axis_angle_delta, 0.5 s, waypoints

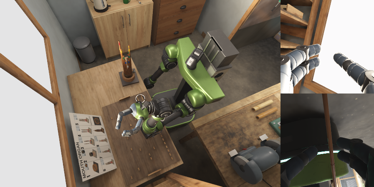R 366 -189 203, -73 -4 -68, -7 -99 13, 29, tips 0 -24 145, 12 23 146, -12 23 146. L 594 365 1352, 76 56 33, 54 -83 15, 18, tips 0 18 146, 12 -17 146, -12 -17 147. Base. Camera 559 502 1911, -12 -43 -90, -96 28 0

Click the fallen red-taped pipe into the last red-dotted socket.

right position: -0.2 0.1 -0.3; rotation: 0.66 0.42 0.62 1.1; gripper: 2.4; thumb: 0.0 0.5 0.0; index: 0.0 -0.4 0.0; middle: 0.0 -0.4 0.0
left position: 0.0 0.0 0.0; gripper: 1.9; thumb: 0.0 0.0 -0.1; index: 0.0 0.0 0.0; middle: 0.0 0.0 -0.1
base: 0.0 0.0 0.0
